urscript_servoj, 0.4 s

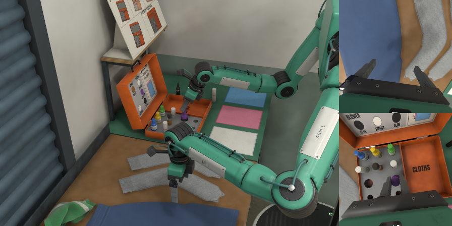R joints 23 -1 -25 87 -2 -85 25, 659 -76 97, 42 -1 -91, 0 -100 1, 23. L joints 22 53 -31 99 56 -92 26, 522 420 115, 0 0 -100, 0 -100 0, 110. Torso joints 771. Base. Camera 251 1264 999, 28 -78 -55, -95 -32 -3
servoj([0.4058, -0.0249, -0.4315, 1.5098, -0.0431, -1.4917, 0.4282]) # right
rq_move(202) # right
servoj([0.3793, 0.9242, -0.5371, 1.7319, 0.9732, -1.5991, 0.4475]) # left
rq_move(0) # left
set_torso([0.771])
set_base([0.000, 0.000, 0.0000])

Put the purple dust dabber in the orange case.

servoj([0.4011, -0.0249, -0.4320, 1.5013, -0.0444, -1.4773, 0.4303]) # right
rq_move(214) # right
set_base([0.000, 0.000, 0.0005])
